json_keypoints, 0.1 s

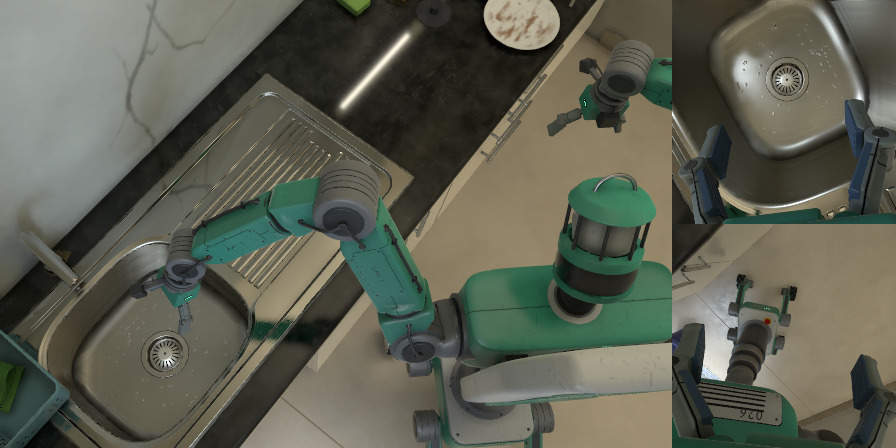R 391 -89 1119, 0 0 -100, 0 -100 0, 116. L 120 776 944, -19 32 -93, 85 53 1, 97. Base. Camera -278 517 2353, 37 -6 -93, -8 -100 4
{"right": {"points": [391.3, -89.1, 1238.9, 391.1, -21.3, 1118.8, 391.1, -157.3, 1119.1]}, "left": {"points": [143.8, 736.9, 1055.0, 170.1, 806.8, 944.3, 70.8, 744.8, 943.5]}, "base": [0.0, 0.0, 0.000]}

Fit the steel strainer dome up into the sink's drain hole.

{"right": {"points": [391.1, -88.9, 1239.0, 391.0, -21.0, 1119.0, 391.0, -157.0, 1119.1]}, "left": {"points": [153.1, 724.9, 1071.6, 179.2, 794.2, 960.5, 79.9, 732.1, 960.2]}}
